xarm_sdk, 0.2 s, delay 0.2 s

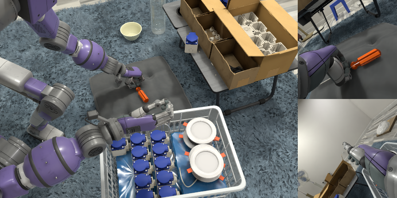R 529 197 507, -4 100 0, 100 4 0, 0, tips 65 96 79, 23 80 105, 5 84 111, -13 78 106. L 270 494 64, 7 -5 -100, -54 -84 0, 0, tips 18 -37 107, 19 -52 108, 6 -44 63, -10 -42 56. Camera 751 -225 1166, -29 50 -82, 89 44 -4
right.set_servo_cartesian([529.5, 196.9, 507.4, -27.2, -89.8, -60.7])
right.set_gripper_position(0)
right.move_thumb(64.7, 95.8, 79.4)
right.move_index(22.8, 80.2, 104.9)
right.move_middle(4.7, 83.8, 111.2)
right.move_ring(-13.4, 78.2, 105.5)
left.set_servo_cartesian([269.9, 493.9, 64.2, 179.9, -4.8, -32.7])
left.set_gripper_position(0)
left.move_thumb(17.8, -36.5, 106.7)
left.move_index(19.4, -51.7, 108.2)
left.move_middle(6.3, -44.5, 62.7)
left.move_ring(-9.8, -42.3, 55.9)

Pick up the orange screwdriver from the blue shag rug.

right.set_servo_cartesian([529.4, 196.9, 507.6, -25.7, -89.8, -62.2])
right.move_thumb(64.0, 96.0, 79.4)
right.move_index(22.8, 80.1, 104.9)
right.move_middle(4.7, 83.7, 111.2)
right.move_ring(-13.2, 78.8, 105.8)
left.set_servo_cartesian([272.4, 490.5, 140.7, 181.9, -8.3, -32.5])
left.set_gripper_position(1)
left.move_thumb(18.8, -49.2, 99.4)
left.move_index(21.0, -41.3, 101.0)
left.move_middle(6.3, -44.5, 62.6)
left.move_ring(-9.8, -41.5, 56.3)
